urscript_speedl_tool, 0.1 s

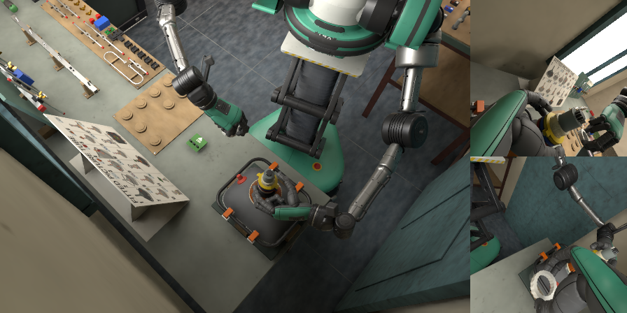R -19 926 555, 0 100 -1, 95 0 -32, 45, tips 15 16 124, 24 76 125, 6 76 125, -10 41 61, -22 40 55. L 87 915 371, -45 9 89, 87 -19 46, 61, tips 15 -9 124, 23 -85 126, 7 -84 125, -10 -40 66, -22 -39 60. Base. Camera 1152, 0 90 44, 100 0 0

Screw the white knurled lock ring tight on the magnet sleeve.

speedl(in_tool([-0.141, 0.150, -0.132, -0.01, 0.00, -0.33]), a=5) # right
rq_move(176) # right
set_thumb([0.000, 0.000, 0.000]) # right
set_index([0.000, 0.000, 0.000]) # right
set_middle([0.000, 0.000, 0.000]) # right
set_ring([0.000, 0.000, 0.000]) # right
set_little([0.000, 0.000, 0.000]) # right
speedl(in_tool([0.000, 0.000, 0.000, 0.00, 0.00, 0.00]), a=5) # left
rq_move(93) # left
set_thumb([0.000, 0.000, 0.000]) # left
set_index([0.000, 0.000, 0.000]) # left
set_middle([0.000, 0.000, 0.000]) # left
set_ring([0.000, 0.000, 0.000]) # left
set_little([0.000, 0.000, 0.000]) # left
set_base([0.000, 0.000, 0.00])
